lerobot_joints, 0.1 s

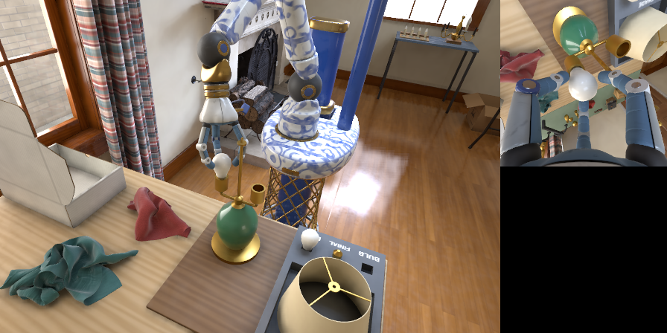R joints 61 16 47 113 9 44 -64, 498 -78 288, 28 24 -93, 70 61 37, 51, tips 0 -33 147, 29 17 147, -29 17 146. Torso joints 552. Base. Camera 1039 202 704, -76 -29 -58, -40 91 7
{"j1.pos": 61.1, "j2.pos": 16.4, "j3.pos": 46.7, "j4.pos": 112.6, "j5.pos": 9.4, "j6.pos": 44.3, "j7.pos": -63.7, "grip.pos": 36, "thumb_x.pos": 0.0, "thumb_y.pos": -33.5, "thumb_z.pos": 147.1, "index_x.pos": 29.0, "index_y.pos": 16.7, "index_z.pos": 146.6, "middle_x.pos": -28.6, "middle_y.pos": 16.9, "middle_z.pos": 146.2, "t1.pos": 552.3, "forward.pos": 0.0, "left.pos": 0.0, "turn_left.pos": 0.0}

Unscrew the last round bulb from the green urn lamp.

{"j1.pos": 61.2, "j2.pos": 16.4, "j3.pos": 46.6, "j4.pos": 112.5, "j5.pos": 9.5, "j6.pos": 44.5, "j7.pos": -63.8, "grip.pos": 30, "thumb_x.pos": 0.0, "thumb_y.pos": -27.5, "thumb_z.pos": 146.1, "index_x.pos": 25.0, "index_y.pos": 14.7, "index_z.pos": 146.7, "middle_x.pos": -25.6, "middle_y.pos": 14.9, "middle_z.pos": 146.2, "t1.pos": 552.3, "forward.pos": 0.0, "left.pos": 0.0, "turn_left.pos": 0.0}
